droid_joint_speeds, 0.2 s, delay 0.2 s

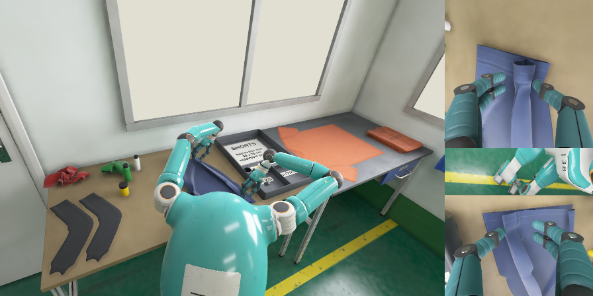R joints 115 78 -68 126 124 -76 -57, 359 -107 856, -30 34 -89, -56 69 46, 44, tips 0 -31 146, 12 30 147, -12 30 147. L joints 137 35 -115 43 -68 107 -18, 627 217 849, -26 43 -86, 63 -60 -49, 45, tips 0 32 145, 12 -30 147, -12 -30 147. Torso joints 302. Base. Camera -557 -23 1727, 83 7 -55, 13 -99 8

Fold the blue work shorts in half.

[0.32, -0.09, -0.02, 0.05, -0.13, -0.27, 0.29, 0.61, 0.000, -0.008, 0.000, 0.000, 0.008, 0.000, 0.000, 0.008, 0.000, 0.13, 0.25, 0.16, 0.31, 0.10, -0.23, 0.06, 0.61, 0.000, 0.008, 0.000, 0.000, -0.009, 0.000, 0.000, -0.008, 0.000, -0.001, 0.000, 0.000, 0.00]
